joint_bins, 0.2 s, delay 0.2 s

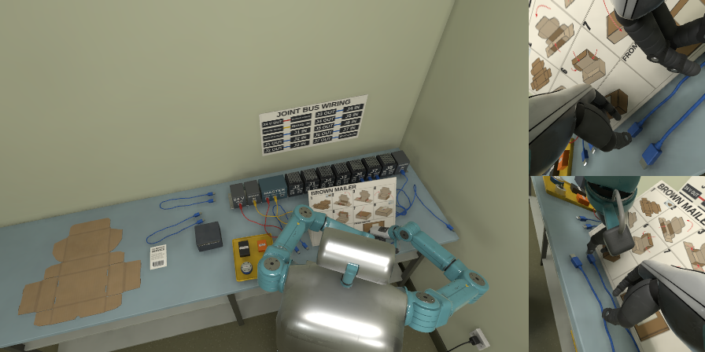R joints 58 47 -69 104 77 -53 -13, 452 -133 71, -7 4 -100, 47 88 0, 16, tips 15 25 124, 15 69 125, 6 43 74. L joints 81 -4 -107 86 53 -105 123, 423 8 49, -12 18 -98, -84 -55 0, 16, tips 15 -25 124, 15 -68 125, 6 -44 74. Torso joints 352. Base. Camera -372 87 1492, 60 21 -78, 28 -96 -5

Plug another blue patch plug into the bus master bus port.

128 128 128 128 128 128 128 42 128 128 128 128 128 128 128 128 128 120 128 132 123 119 128 123 42 128 128 128 128 128 128 128 128 128 128 128 128 128
